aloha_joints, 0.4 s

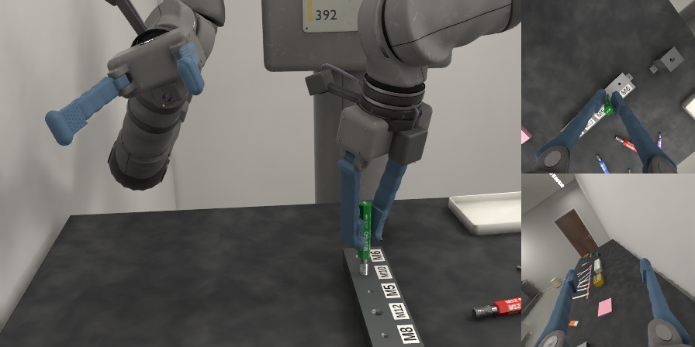R joints 20 21 -13 129 16 -73 -113, 637 -241 271, 100 0 -7, -2 -94 -34, 124. L joints 96 16 -106 84 -95 86 -98, 513 -14 78, -17 -16 -97, -69 73 0, 11. Camera 1231 -57 421, -93 -9 -35, -8 100 -4
[1.674, 0.275, -1.847, 1.471, -1.650, 1.500, -1.713, 0.09, 0.351, 0.370, -0.228, 2.257, 0.282, -1.272, -1.977, 1.00]

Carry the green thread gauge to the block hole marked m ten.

[1.714, 0.173, -1.915, 1.355, -1.617, 1.632, -2.384, 0.00, 0.351, 0.371, -0.228, 2.258, 0.283, -1.271, -1.977, 1.00]
